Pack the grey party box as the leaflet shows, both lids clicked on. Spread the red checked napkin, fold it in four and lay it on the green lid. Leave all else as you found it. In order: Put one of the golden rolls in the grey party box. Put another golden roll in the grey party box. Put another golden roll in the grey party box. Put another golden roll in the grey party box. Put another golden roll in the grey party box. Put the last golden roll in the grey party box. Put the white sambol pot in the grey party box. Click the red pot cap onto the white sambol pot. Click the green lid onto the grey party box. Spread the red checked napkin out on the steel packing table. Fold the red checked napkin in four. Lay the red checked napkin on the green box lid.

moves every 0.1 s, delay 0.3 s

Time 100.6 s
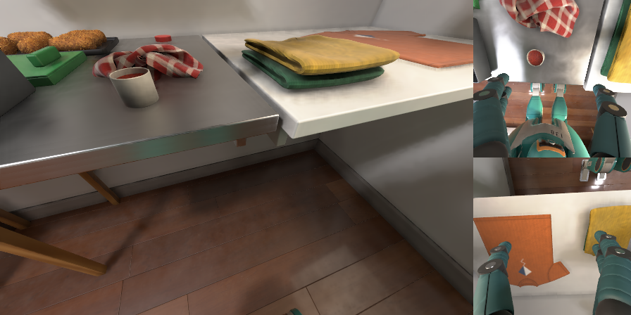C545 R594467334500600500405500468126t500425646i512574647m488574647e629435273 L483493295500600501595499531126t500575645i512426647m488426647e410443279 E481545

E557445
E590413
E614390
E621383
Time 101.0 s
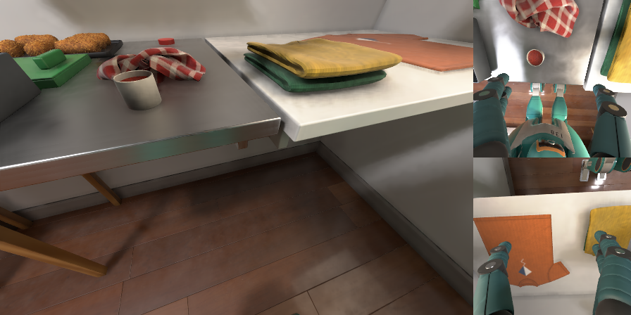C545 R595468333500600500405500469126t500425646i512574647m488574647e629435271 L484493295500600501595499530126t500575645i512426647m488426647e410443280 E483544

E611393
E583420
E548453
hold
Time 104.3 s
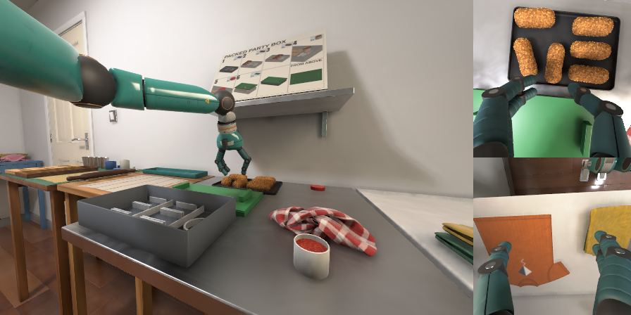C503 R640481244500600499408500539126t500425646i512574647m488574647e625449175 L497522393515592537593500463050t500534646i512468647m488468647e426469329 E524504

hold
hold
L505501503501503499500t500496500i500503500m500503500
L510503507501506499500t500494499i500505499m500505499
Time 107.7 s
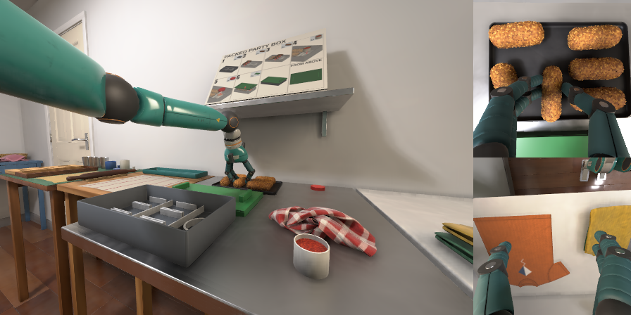C503 R640481244500600499408500539126t500425646i512574647m488574647e625449175 L504531403521590538588500453027t500523645i512479647m488478647e436477331 E524504

L464484465499493500500t500495499i500504499
L462489463498486500500m500504499
L462491464498480500500
L463495466498475499500
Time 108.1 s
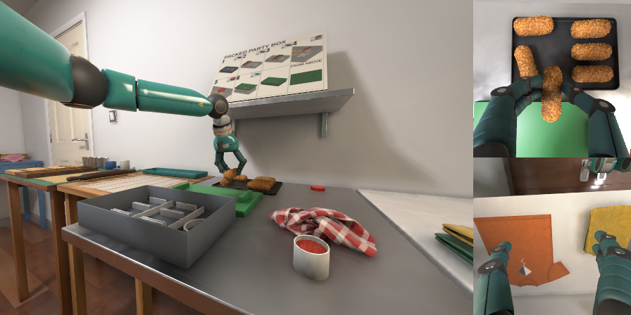C503 R640481244500600500408500539126t500425646i512574647m488574647e625449175 L494522392520590540590500455027t500523645i512479647m488479646e422470328 E524504

L464499468497471499500
L465500470497469500500
L467500471497468500500
L467500471497468500500
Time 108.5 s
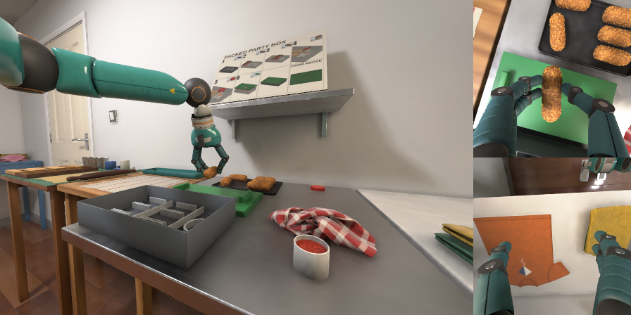C503 R640482244500600499408500539126t500425646i512574647m488574647e625449175 L477519377508590542599498485027t500522645i512479647m488479646e406464321 E524504

L466500472498469500500
L466500472498469499500
L467500472497469499500
L467499472497469500500
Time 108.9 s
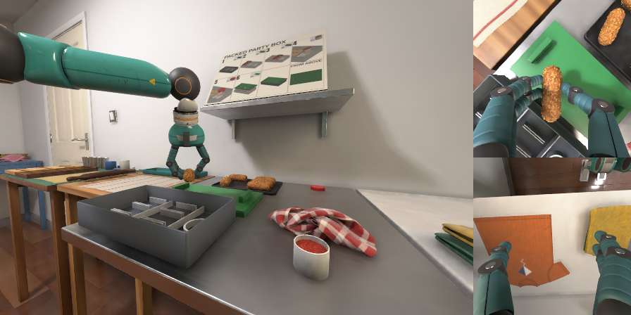C503 R640482244500600499408500539126t500425646i512574647m488574647e625449175 L462519364490592538595498531026t500522645i512479647m488479646e399462316 E524504

L468499472498470500500
L470500474498472500500
L473500478498475500500
L480500484498482500500
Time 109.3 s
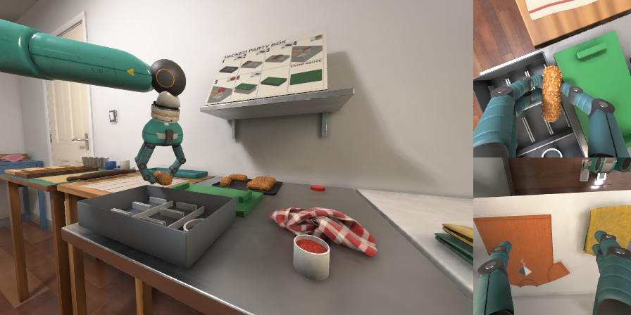C503 R640481244500600499408500539126t500425646i512574647m488574647e625449175 L447519352476593527571498570026t500522645i512479647m488479646e392459310 E524504

L487500490499488500500
L494500495499494500500
L498500498
hold
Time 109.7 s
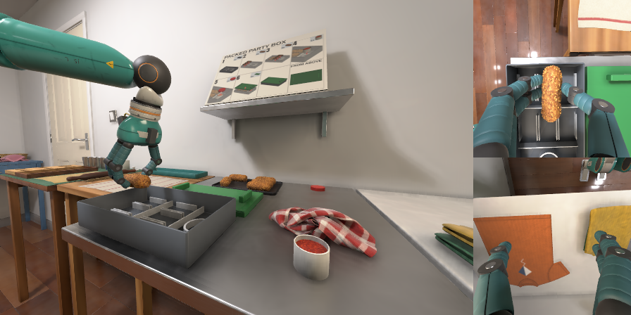C503 R640481244500600500408500539126t500425646i512574647m488574647e625449175 L437519343469594516546500589026t500522645i512479647m488479646e387456304 E524504

L500500500500500500500
L502500501
L507500506503500499500
L514499513506500498500
L524499521509500496500e512503513
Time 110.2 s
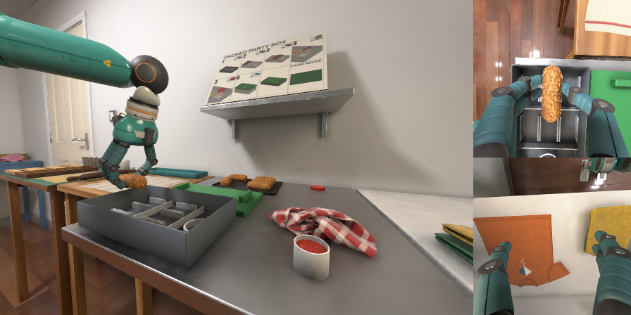C503 R640481244500600499408500539126t500425646i512574647m488574647e625449175 L436519342469594514542500591026t500522645i512479647m488479646e386456303 E524504

L532500528513500495500e518505518
L536500532515500495500
L539501534516500495500
L539500535516500494500
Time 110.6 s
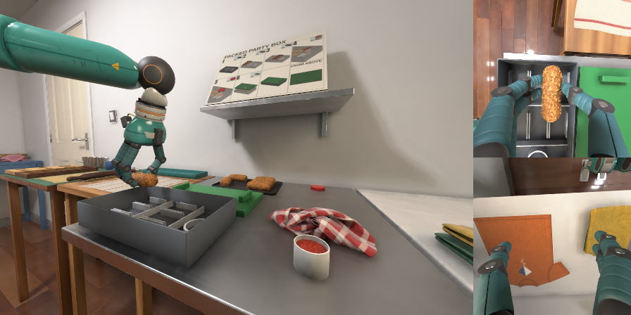C503 R640481244500600499408500539126t500425646i512574647m488574647e625449175 L442519347472594522542492590026t500522645i512479647m488479646e389457307 E524504

L539501534516501494500
L537505533515501495500
L534510530513500496500e526512516
L525516524508500497500e521513512
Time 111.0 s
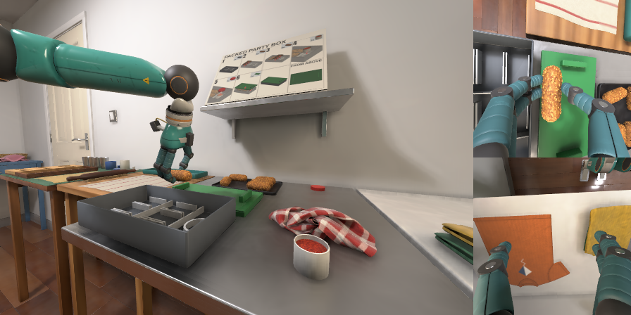C503 R640481244500600499408500539126t500425646i512574647m488574647e625449175 L458519362479588542540469586026t500522645i512479647m488479646e399462316 E524504

L517519516505500498500e515513508
L508519508
L502515502m500503500
L499508500t500496499m500502500
